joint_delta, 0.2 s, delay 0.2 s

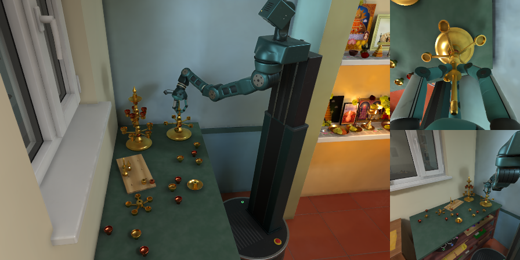R joints 75 53 52 42 -107 92, 296 -511 185, 2 -1 -100, -91 -42 -1, 12, tips 0 -16 151, 11 7 152, -12 7 152. Torso joints 680. Base. Camera 980 967 1019, -41 -75 -51, -89 46 3

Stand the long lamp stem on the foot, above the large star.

R488414680417646858489t500504498i487495493m512498495 B500500500
